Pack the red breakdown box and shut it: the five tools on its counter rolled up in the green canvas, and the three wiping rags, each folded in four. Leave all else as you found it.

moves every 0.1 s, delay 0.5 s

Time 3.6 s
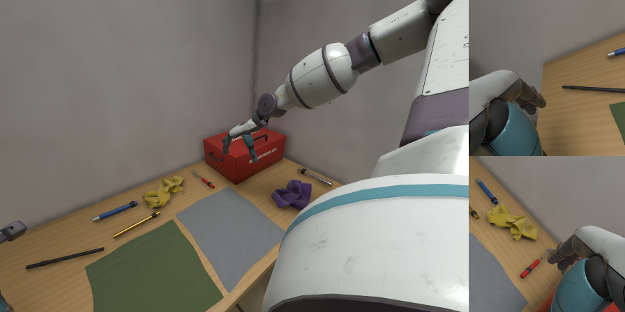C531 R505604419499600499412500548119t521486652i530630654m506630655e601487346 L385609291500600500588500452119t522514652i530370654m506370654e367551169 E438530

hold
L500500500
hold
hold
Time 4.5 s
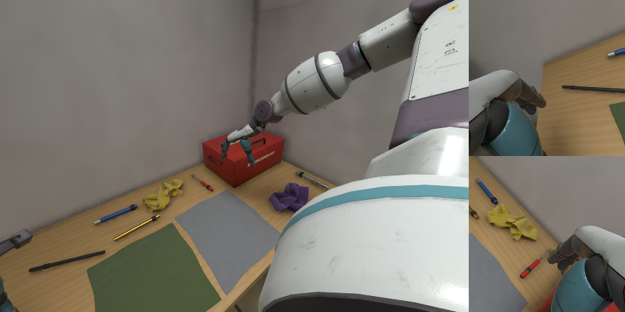C531 R504608420500600499412500548119t521486652i530630654m506630655e598488349 L383614292500600500588500452119t522514652i530370654m506370654e367552170 E438530

R486500496500498500500 L492500490500498500500 B497495493
R482499494 L490499487500498500500 B496494491
R478500493500498500500 L488499484500498500500 B495492489
R474500492500497500500 L485499482500498500500e502497478 B495491488
R470500490500497501500 L483500479500497500500e503497477 B495490486
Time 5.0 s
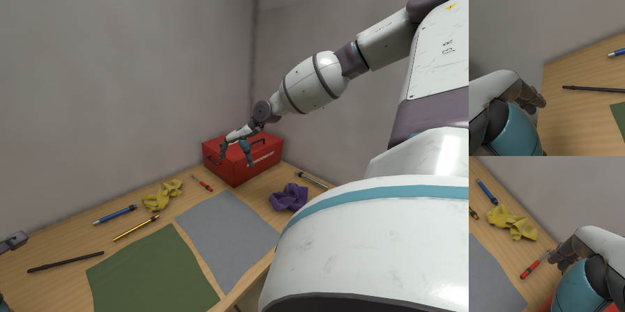C531 R502608419500600499412500547119t521486652i530630654m506630655e597488350 L382614290500600500588500452119t522514652i530370654m506370654e367552168 E438530

R467500489500497501500 L482500477500497500500e504498475 B494490485
R465500488500497500500 L481500475500496500500e505499474 B493489483
R463499486500496500500 L480499472500496500500e506499472 B492488482
R461499485500496501500 L479499470500496500500e507499469 B492487481
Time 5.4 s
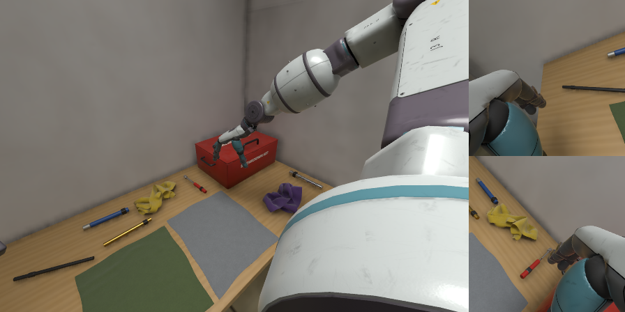C531 R494608417500600499411500545119t521486652i530630654m506630655e591486352 L378613285500600500589500455119t522514652i530370654m506370654e367553162 E438530

R460500484500496501500 L479500469500496500500e508500468 B492486480
R459500483500496500500 L479500468500496500500e509499467 B492486480
R457500481500496500500 L479499467500496500500e510499467 B492486479
R457500480500495500500 L478500465500496500500e512500467 B491486479
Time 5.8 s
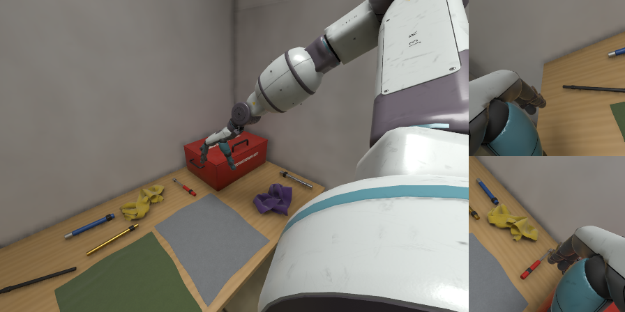C531 R481609412500600499409500541119t521486652i530630654m506630655e580484356 L370614276500600500591500459119t522514652i530370654m506370654e368552151 E438530

R457499479500495501500 L478499465500496500500e512499469 B491485478
R458498479500496501500 L479499465500496501500e513498469 B491485479
R460502479500496501500 L482501465500496500500 B491485479
R459499480500496501500 L481498466500496500500 B491486479
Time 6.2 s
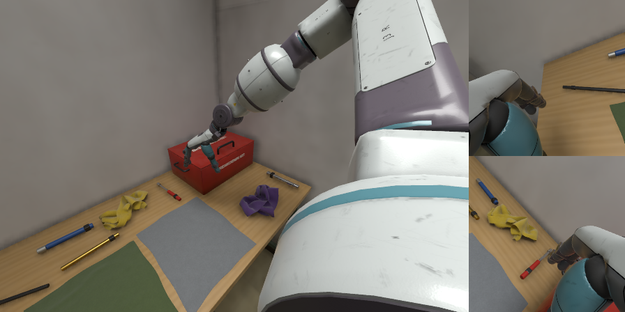C531 R464608406500600499407500536119t521486652i530630654m506630655e566480359 L362614263500600500593500464119t522514652i530370654m506370654e371552138 E438530

R461500478500496500500 L482501466500496500500 B492486479
R462500478500496500500 L483501467500496500500 B493487481
R464499480500496501500 L484500469500496500500e514497476 B493487482
R467500481500497501500 L485500471500496500500 B493488483
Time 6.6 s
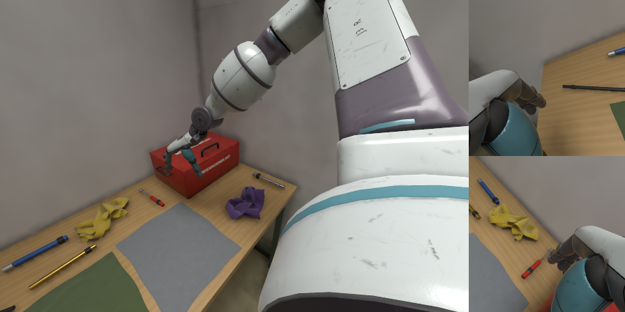C531 R447608398500600499405500531119t521486652i530630654m506630655e550477360 L353613249500600500595500469119t522514652i530370654m506370654e376551125 E438530

R471500482500497501500 L487499474500497501500 B493489484
R474501483500497500500 L490500475500497500500 B494490485
R476500484500497500500 L490500477500497500500 B494491487
R478499486 L491500480 B495492488
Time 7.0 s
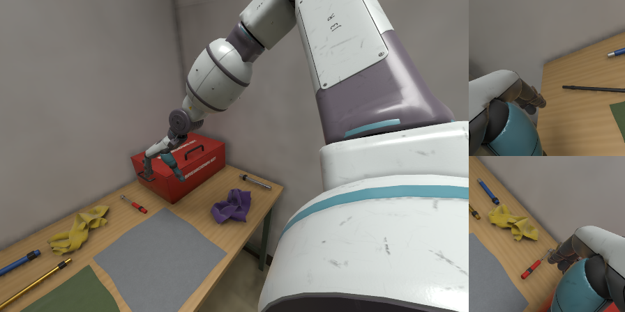C531 R432608390500600500403500525119t521486652i530630654m506630655e534474359 L346613236500600500597500475119t522514652i530370654m506370654e382552114 E438530

R482500488500498500500 L492501483500498500500 B496493490
R486499491 L494500486 B497495492
R490501493 L496500490500499500500 B498496494
R493500495500499501500 L497500493
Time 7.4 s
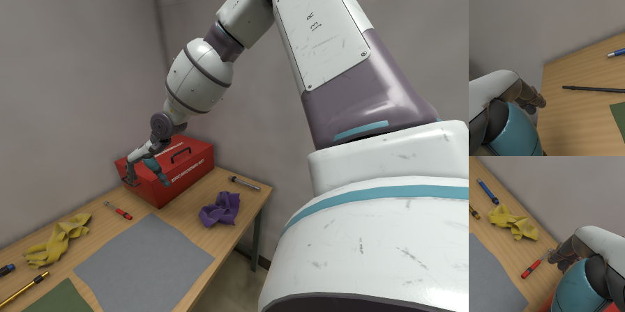C531 R420608383500600499402500521119t521486652i530630654m506630655e523474358 L341613226500600500598500479119t522514652i530370654m506370654e387552106 E438530

R495499497 L498500496500499500500 B499498498
hold
R500500500
hold
